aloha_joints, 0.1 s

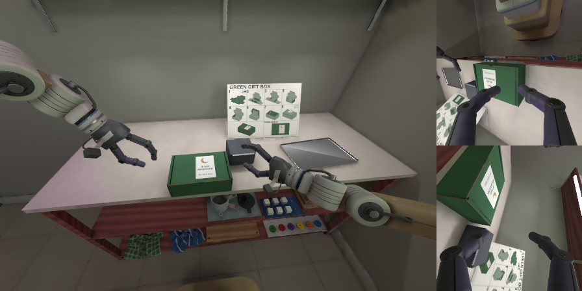R joints 42 61 -70 129 11 -24 53, 460 -144 968, 76 63 -17, 8 17 98, 70, tips 0 -44 146, 0 42 146. L joints 119 38 -108 91 -60 37 65, 445 176 1001, 1 -50 -87, -2 87 -50, 30, tips 0 24 146, 0 -23 147. Torso joints 445. Base. Head -6 40. Camera 111 -9 1323, 76 -8 -64, -11 -99 0
[2.071, 0.666, -1.887, 1.592, -1.040, 0.638, 1.138, 0.24, 0.000, 0.024, 0.146, 0.000, -0.023, 0.147, 0.731, 1.062, -1.227, 2.258, 0.183, -0.423, 0.917, 0.55, 0.000, -0.044, 0.146, 0.000, 0.042, 0.146, 0.445, 0.000, 0.000, 0.000, -0.106, 0.697]

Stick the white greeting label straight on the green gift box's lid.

[2.068, 0.657, -1.888, 1.578, -1.039, 0.641, 1.135, 0.24, 0.000, 0.024, 0.146, 0.000, -0.023, 0.147, 0.731, 1.062, -1.227, 2.258, 0.183, -0.423, 0.917, 0.56, 0.000, -0.044, 0.146, 0.000, 0.043, 0.146, 0.445, 0.000, 0.000, 0.000, -0.106, 0.697]
